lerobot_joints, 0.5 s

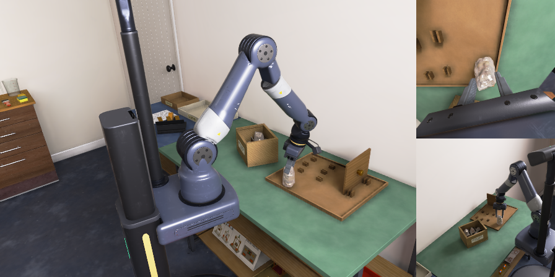R joints 2 44 96 16 48 43, 456 32 87, -13 20 -97, -83 -55 -1, 43. Torso joints 562. Base. Camera -238 -882 782, 33 84 -43, 91 -40 -9
{"j1.pos": 2.0, "j2.pos": 44.4, "j3.pos": 96.1, "j4.pos": 15.5, "j5.pos": 48.5, "j6.pos": 43.1, "grip.pos": 39, "t1.pos": 562.1, "forward.pos": 0.0, "left.pos": 0.0, "turn_left.pos": 0.0}

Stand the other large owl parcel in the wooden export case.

{"j1.pos": 1.8, "j2.pos": 37.6, "j3.pos": 95.5, "j4.pos": 14.1, "j5.pos": 55.6, "j6.pos": 45.6, "grip.pos": 29, "t1.pos": 562.1, "forward.pos": 0.0, "left.pos": 0.0, "turn_left.pos": 0.0}
